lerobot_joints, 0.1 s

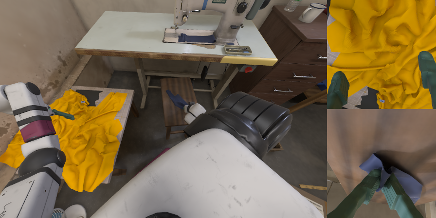R joints -24 15 101 -8 -49 44, 296 -432 481, 47 -35 -81, 60 80 0, 2. L joints 53 7 64 12 -114 13, 562 212 679, 0 0 -100, 0 100 0, 100. Torso joints 528. Camera 101 -43 1160, 38 -32 -87, -64 -77 0
{"right_j1.pos": -23.5, "right_j2.pos": 15.4, "right_j3.pos": 101.0, "right_j4.pos": -8.3, "right_j5.pos": -49.4, "right_j6.pos": 43.7, "right_grip.pos": 2, "left_j1.pos": 53.1, "left_j2.pos": 6.7, "left_j3.pos": 63.7, "left_j4.pos": 11.7, "left_j5.pos": -114.3, "left_j6.pos": 13.4, "left_grip.pos": 100, "t1.pos": 528.4}

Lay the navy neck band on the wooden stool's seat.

{"right_j1.pos": -23.7, "right_j2.pos": 15.2, "right_j3.pos": 101.0, "right_j4.pos": -8.9, "right_j5.pos": -48.9, "right_j6.pos": 44.0, "right_grip.pos": 42, "left_j1.pos": 53.1, "left_j2.pos": 6.7, "left_j3.pos": 63.7, "left_j4.pos": 11.7, "left_j5.pos": -114.3, "left_j6.pos": 13.4, "left_grip.pos": 100, "t1.pos": 528.4}
